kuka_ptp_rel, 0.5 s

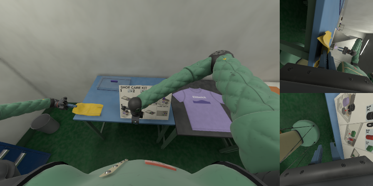R joints 86 23 -118 130 -113 70 27, 442 29 125, 0 0 -100, 100 -8 0, 26. L joints 59 69 -104 67 -7 83 -44, 622 601 38, -3 -97 -26, -1 -26 97, 3. Torso joints 818. Base. Head 0 48. Camera 142 7 774, 66 0 -75, 0 -100 0

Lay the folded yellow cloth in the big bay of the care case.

R: PTP_REL {A1 -0.17, A2 -0.05, A3 -0.11, A4 -0.26, A5 -0.10, A6 -0.11, A7 -0.13}
L: PTP_REL {A1 14.81, A2 8.65, A3 -3.78, A4 18.95, A5 -27.26, A6 -18.72, A7 21.44}
L: GRIP(0.0)
SET_torso({t1 2.1})
